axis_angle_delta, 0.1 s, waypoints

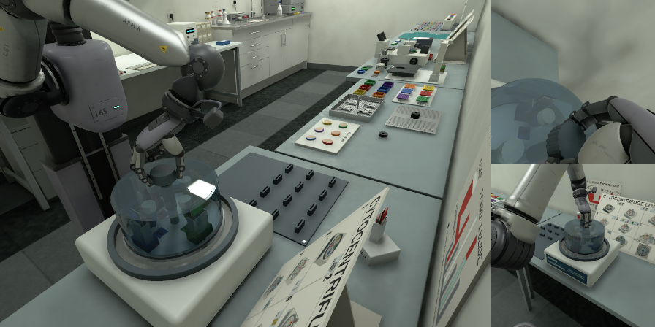R 476 -112 214, 0 0 -100, -63 -78 0, 38, tips 15 13 104, 20 63 105, 5 64 105, -8 36 47. Base. Camera 853 -355 489, -52 67 -52, 81 59 -5

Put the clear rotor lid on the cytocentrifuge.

position: -0.1 0.3 0.0; rotation: 0.00 0.23 0.97 1.0; gripper: 4.0; thumb: 0.0 -0.2 0.0; index: 0.0 0.2 0.0; middle: 0.0 0.2 0.0; ring: 0.0 -0.1 0.1
base: 0.0 0.0 0.0
